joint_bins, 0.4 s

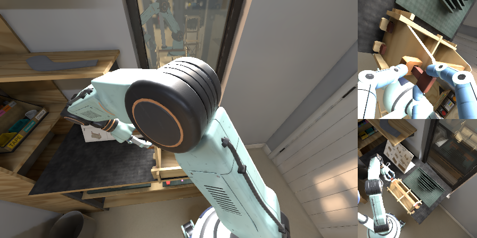R joints -41 27 88 -26 92 157, 381 196 252, -11 -61 -79, -29 -74 61, 35, tips 0 -27 147, 21 12 146, -22 13 146. Torso joints 302. Base. Camera 45 180 696, 65 -25 -72, -37 -93 0

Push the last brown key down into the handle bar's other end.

128 128 128 128 128 128 44 128 127 128 133 131 129 123 130 129 128 128 128 128
